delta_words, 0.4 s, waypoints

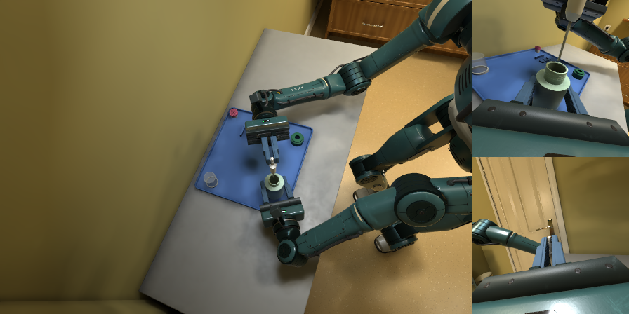R 1 662 307, 9 -26 -96, -100 0 -9, 8. L 2 823 300, -18 22 96, 98 0 18, 53. Base. Camera 886, -12 90 43, 99 13 0

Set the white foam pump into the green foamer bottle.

R right 1 down 48 cw 2 close 8 L down 1 tipaway 0 close 8 B500500500
